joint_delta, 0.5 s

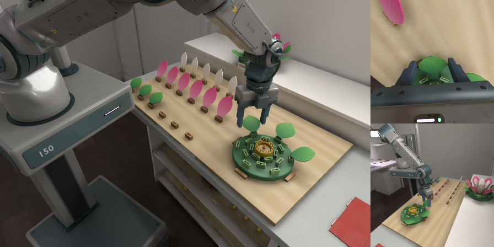R joints -20 61 38 86 -46 50 -64, 486 400 72, 1 -1 -100, 67 74 0, 65. Torso joints 573. Base. Camera 689 -186 549, -48 61 -63, 79 61 -2

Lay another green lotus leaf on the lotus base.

R508445516526533525525500 B500500500
